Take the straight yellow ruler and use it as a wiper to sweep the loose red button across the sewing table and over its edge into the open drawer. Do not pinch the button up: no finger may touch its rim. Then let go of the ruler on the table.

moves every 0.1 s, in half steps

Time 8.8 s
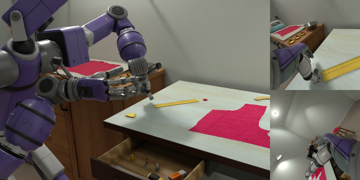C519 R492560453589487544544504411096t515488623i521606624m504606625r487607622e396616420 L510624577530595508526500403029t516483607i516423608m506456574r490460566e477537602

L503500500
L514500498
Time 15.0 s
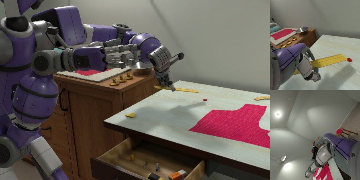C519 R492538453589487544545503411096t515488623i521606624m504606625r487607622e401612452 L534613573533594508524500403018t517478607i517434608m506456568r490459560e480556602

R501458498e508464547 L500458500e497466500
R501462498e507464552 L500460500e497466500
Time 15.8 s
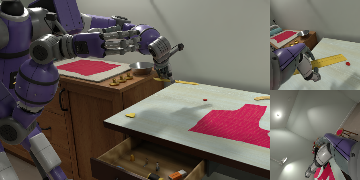C519 R492531453589487543544504410096t515488623i521606624m504606625r487607622e402601469 L534605573533594508524500403018t517478607i517434608m506456568r490459560e480547602

hold
L502500501
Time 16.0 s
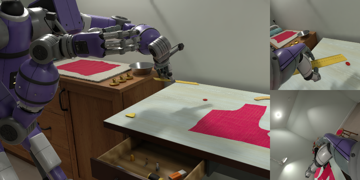C519 R492530453589487543544504410096t515488623i521606624m504606625r487607622e402601469 L534605573533594508524500403018t517478607i517434608m506456568r490459560e480547601

L507504507500506500500
L515508513500512500500
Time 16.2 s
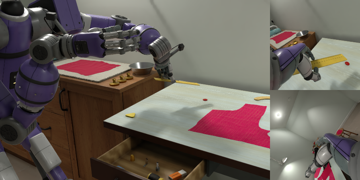C519 R492530453589487543544504410096t515488623i521606624m504606625r487607622e402601469 L535606574533594507521500402018t517478607i517434608m506456568r490459560e479547602

L525514523500522500500
L537520534501530498500
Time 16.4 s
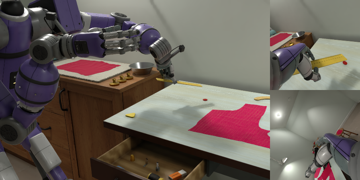C519 R492530453589487543544504410096t515488623i521606624m504606625r487607622e402601469 L538607577534594504512500401018t517478607i517434608m506456568r490459560e479544603

L542522540500536497500
L544524542500538497500
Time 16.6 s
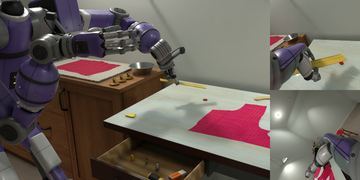C519 R492530453589487543544504410096t515488623i521606624m504606625r487607622e402601469 L543610581535594499498500400018t517478607i517434608m506456568r490459560e478539605

L545524540500538497500
L545524540500538497500t501499499i501504498
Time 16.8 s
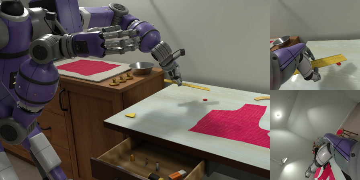C519 R492530453589487543544504410096t515488623i521606624m504606625r487607622e402601469 L548613586535594494484500401018t517478607i517434608m506456568r490459560e477535606

L547524541500538497500t501498499i501505498m500500499
L544524542498536499500t501497499r500500499
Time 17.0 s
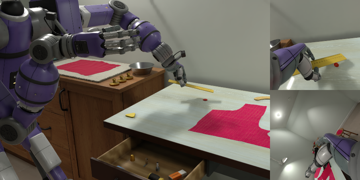C519 R492530453589487543544504410096t515488623i521606624m504606625r487607622e402601469 L553616590534593489470500405018t518478607i517434608m506456567r490459560e477532606

L544524542498536499500t500497499m500500498
L545524540498538496500t499497499r500499499
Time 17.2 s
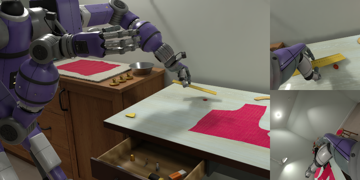C519 R492530453589487543544504410096t515488623i521606624m504606625r487607622e402601469 L558619594533593484457500410018t519478607i517434608m506456566r490459559e477531607

L544526539498536496500
L540526536500534497500
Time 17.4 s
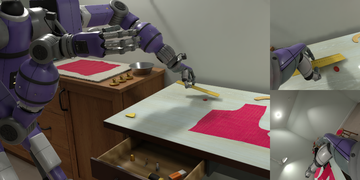C519 R492530453589487543544504410096t515488623i521606624m504606625r487607622e402601469 L563622598531593479445499416018t518478608i517434608m506456566r490458558e477532607

L529520528500526497500
L520514520498516499500
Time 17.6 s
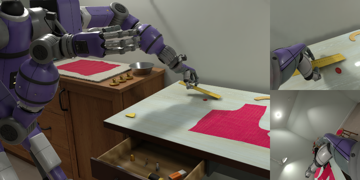C519 R492530453589487543544504410096t515488623i521606624m504606625r487607622e402601469 L565624601529593476438500422018t518478608i517433608m506456566r490458558e476535607

R500500500 L511506508498508499500
Lt499499498i501504499
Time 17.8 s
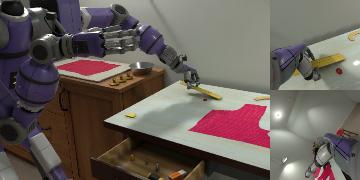C519 R492530453589487543544504410096t515488623i521606624m504606625r487607622e402601469 L566624601529592475436499423018t518478608i517433608m506456566r490458558e476536606

L500500500m500500501r500501501
hold
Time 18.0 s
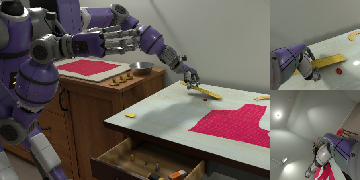C519 R492530453589487543544504410096t515488623i521606624m504606625r487607622e402601469 L566624601529592475436499423018t518478607i518434609m506456566r490458559e476536607

L500502500m500500502r500501501
L500516500
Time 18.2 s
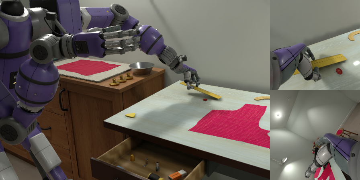C519 R492530453589487543544504410096t515488623i521606624m504606625r487607622e402601469 L566625601529592475436500423018t518478607i518434609m506456567r490459559e476536607

L500530500
L497538498
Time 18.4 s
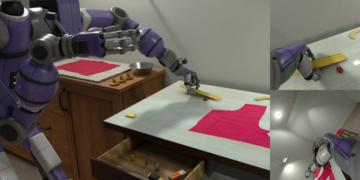C519 R492530453589487543544504410096t515488623i521606624m504606625r487607622e402601469 L566629601529592475436499423018t518478607i518434609m506456568r490459560e476540606

L493536493
L487522483
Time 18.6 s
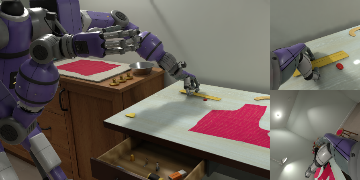C519 R492530453589487543544504410096t515488623i521606624m504606625r487607622e402601469 L565632600529592475436499423018t518478607i518434609m506456568r490459560e476543606

L482508477502500501500
L477500474502498501500
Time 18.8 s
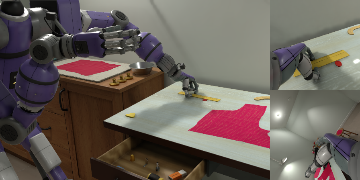C519 R492530453589487543544504410096t515488623i521606624m504606625r487607622e402601469 L563633597529593476437500423018t518478607i518434609m506456568r490459560e476543606

L473500469502498501500
L468500462502498501500
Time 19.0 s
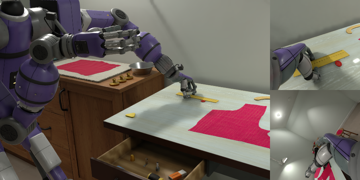C519 R492530453589487543544504410096t515488623i521606624m504606625r487607622e402601469 L560633594529593477437500422018t518478607i518434609m506456568r490459560e476541606

L461500452500498503500
L455500446500498503500
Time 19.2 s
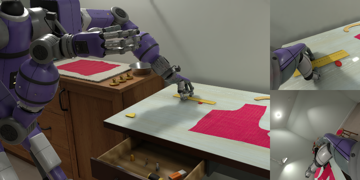C519 R492530453589487543544504410096t515488623i521606624m504606625r487607622e402601469 L555632588529593477438500422018t518478607i518434609m506456568r490459560e476539607

L452500441502498501500
L448500435503496502500
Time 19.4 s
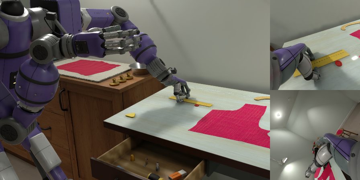C519 R492530453589487543544504410096t515488623i521606624m504606625r487607622e402601469 L550632581529593478439500421018t518478607i518434609m506456568r490459560e476539607

L447500433502496504500
L447500430
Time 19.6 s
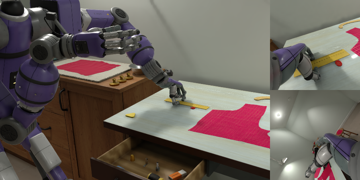C519 R492530453589487543544504410096t515488623i521606624m504606625r487607622e402601469 L544632574528594479440500420018t518478607i518434609m506456568r490459560e476540606

L448500428500498503500
L447500427500496503500i500505498
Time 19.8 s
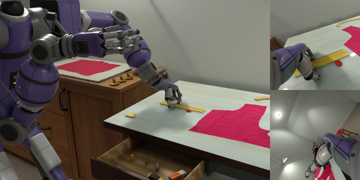C519 R492530453589487543544504410096t515488623i521606624m504606625r487607622e402601469 L538632566527594480441500419018t518478607i518434609m506456568r490459560e476543606

L448500428500496503500t499498499i500506497m500500499
L448502428r500499499
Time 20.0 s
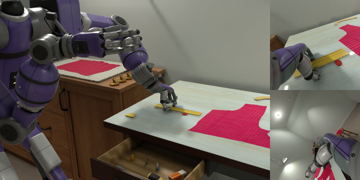C519 R492530453589487543544504410096t515488623i521606624m504606625r487607622e402601469 L532632558527594481442500418018t518478607i517434608m506456567r490459560e476548605

L450502429502498501500m500499498
L449500427502496501500i501505498e501564471
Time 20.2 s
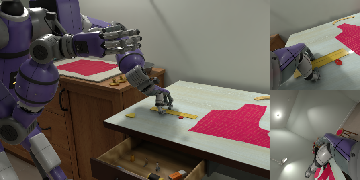C519 R492530453589487543544504410096t515488623i521606624m504606625r487607622e402601469 L526632550527595482443500418018t518478607i517434608m506456566r490458559e475555603

L451500425500496503500r500500499
L451500428500496503500
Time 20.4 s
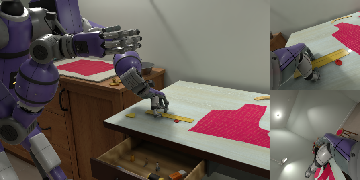C519 R492530453589487543544504410096t515488623i521606624m504606625r487607622e402601469 L521632542526595482445500417019t518478607i517434608m506455566r490458558e475562599

L451502428e508556451
L453500429502498501500r500500501e520542445
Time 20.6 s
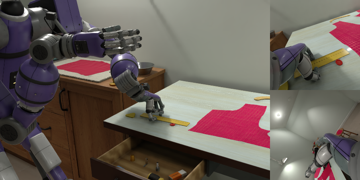C519 R492530453589487543544504410096t515488623i521606624m504606625r487607622e402601469 L516632535526595483445500416019t518478607i517434608m506455566r490458558e476568594

L454500427502496501500t499499499i500504499m500501501e522538439
L456500434r500500502e518534441
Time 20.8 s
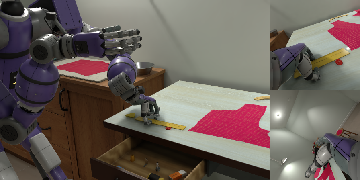C519 R492530453589487543544504410096t515488623i521606624m504606625r487607622e402601469 L511632527526595484447500415018t517478607i517434608m506456566r490458559e478573588

L462500440m500501502e514530443
L469502451499498502500i501504498e512522452
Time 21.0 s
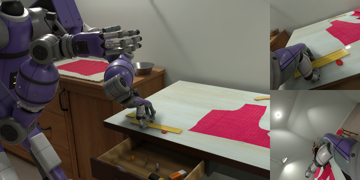C519 R492530453589487543544504410096t515488623i521606624m504606625r487607622e402601469 L506632521526595484447500415018t517478607i517434609m506456567r490458560e480576581

L475502460e514510456
L480500466e524494460
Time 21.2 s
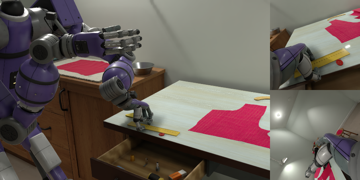C519 R492530453589487543544504410096t515488623i521606624m504606625r487607622e402601469 L504632517526595484447500415018t517478607i518434608m506457568r490458560e481577576

L484500471e531482461
L485500477e531478463
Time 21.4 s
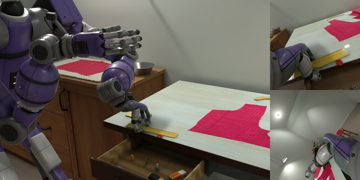C519 R492530453589487543544504410096t515488623i521606624m504606625r487607622e402601469 L502632514526595484448500415018t517478607i518434608m506457568r490458560e485576572

L487500481500500503500e525480466
L490500483e518484471
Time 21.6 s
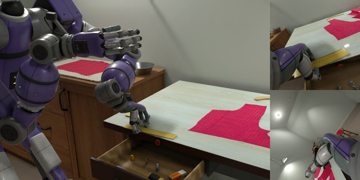C519 R492530453589487543544504410096t515488623i521606624m504606625r487607622e402601469 L501632511525595484448500415018t517478607i518434608m506457568r490458560e488573569

L492500487e512490479
Le507496487
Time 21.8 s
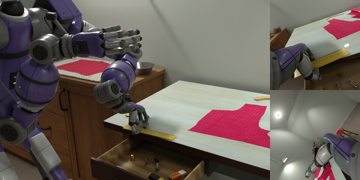C519 R492530453589487543544504410096t515488623i521606624m504606625r487607622e402601469 L500632510525595484448500415018t517478607i518434608m506457568r490458560e489572566

L500498497500500500500
hold
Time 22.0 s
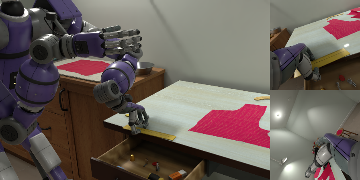C519 R492530453589487543544504410096t515488623i521606624m504606625r487607622e402601469 L500632510525595484448500415018t517478607i518434608m506457568r490458560e489572566

L500500500
hold
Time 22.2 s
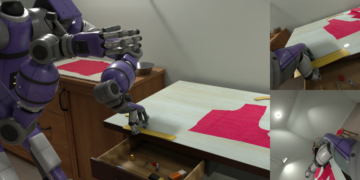C519 R492530453589487543544504410096t515488623i521606624m504606625r487607622e402601469 L500632510525595484448500415018t517478607i518434608m506457568r490458560e489572566

L500500503
L506496509
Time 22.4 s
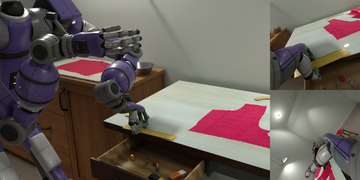C519 R492530453589487543544504410096t515488623i521606624m504606625r487607622e402601469 L500632511525595484448500415018t517478607i518434608m506457568r490458560e489572566

L513492517500502500500e508476516
L525494530500506500500e515456528
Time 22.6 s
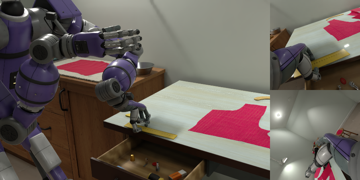C519 R492530453589487543544504410096t515488623i521606624m504606625r487607622e402601469 L502631513525595484447500415018t517478607i518434608m506457568r490458560e490570568

L532500541500508500500e515448538
L528506537e507464532
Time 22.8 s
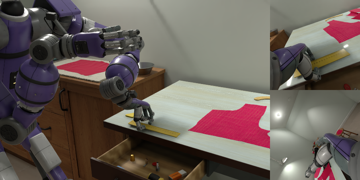C519 R492530453589487543544504410096t515488623i521606624m504606625r487607622e402601469 L506632518525595483444500417018t517478607i518434608m506457568r490458560e492564572

L517508524500502500500
L507506510500502500500
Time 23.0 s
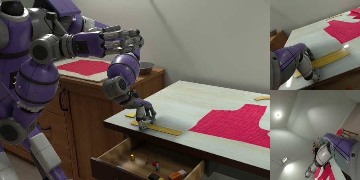C519 R492530453589487543544504410096t515488623i521606624m504606625r487607622e402601469 L507633520525595483444500417018t517478607i518434608m506457568r490458560e492562574

hold
L500500500
hold
L500500500t500499499i500503499
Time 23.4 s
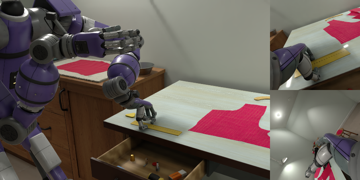C519 R492530453589487543544504410096t515488623i521606624m504606625r487607622e402601469 L507633520524595483443500418018t517478607i518434608m506457568r490458560e492562575

Li500501500
Lt500501500i500499500
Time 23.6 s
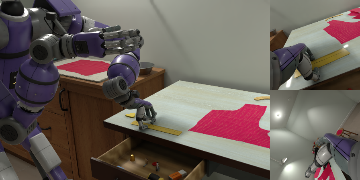C519 R492530453589487543544504410096t515488623i521606624m504606625r487607622e402601469 L507633520525595483443500418018t517478607i517434609m506457568r490458560e492562575

Lt500502500
Lt500503500i500498499
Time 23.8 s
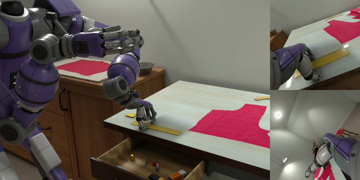C519 R492530453589487543544504410096t515488623i521606624m504606625r487607622e402601469 L507633520525595483443500418019t517479607i517433608m506457568r490458560e492562575

Lt499506500i499491499m500500502r500501502
Lt499506502i499489500m500500504r500501504
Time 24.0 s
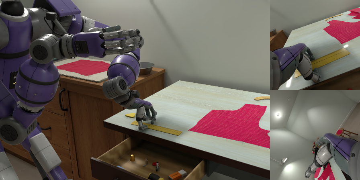C519 R492530453589487543544504410096t515488623i521606624m504606625r487607622e402601469 L507633520525595483443500418023t517482607i517430608m506457568r490458561e492562575

Lt499502500i499492500m500500505r500501504
Lr500501503
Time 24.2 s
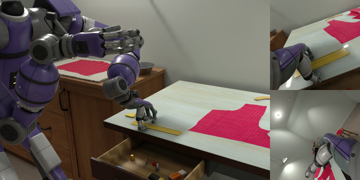C519 R492530453589487543544504410096t515488623i521606624m504606625r487607622e402601469 L507633520525595483443500418030t516485608i516423608m506457572r490459564e492562575

Lt499499499m500500502r500501502
L500498500m500500501
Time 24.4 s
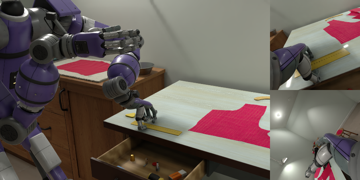C519 R492530453589487543544504410096t515488623i521606624m504606625r487607622e402601469 L507633520525595483443500418029t516484607i516422608m506457573r490460565e492562575

L500488500r500500501
L502472501
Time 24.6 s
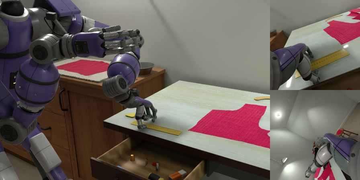C519 R492530453589487543544504410096t515488623i521606624m504606625r487607622e402601469 L507631520525595483443500418029t515484607i516422608m506457574r490460566e492562575

L502446501t501500500
L502422501e512460511
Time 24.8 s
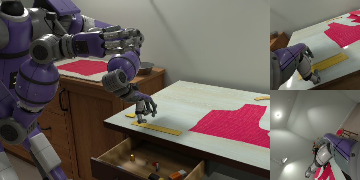C519 R492530453589487543544504410096t515488623i521606624m504606625r487607622e402601469 L507624520525595482443499418029t516484607i516422608m506457574r490460566e492559576

L503412502e513450512
L504418505e510450510
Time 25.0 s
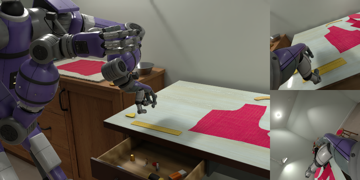C519 R492530453589487543544504410096t515488623i521606624m504606625r487607622e402601469 L508614520525595482443499418029t516484607i516422608m506457574r490460566e494554578

L502436504e510456507
L503460502e506472502
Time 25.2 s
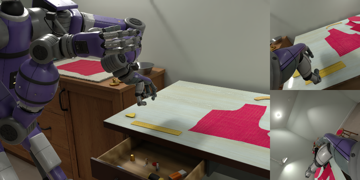C519 R492530453589487543544504410096t515488623i521606624m504606625r487607622e402601469 L508608521525595482443499418029t516484607i516422608m506457574r490460566e495549578

L502482501
hold
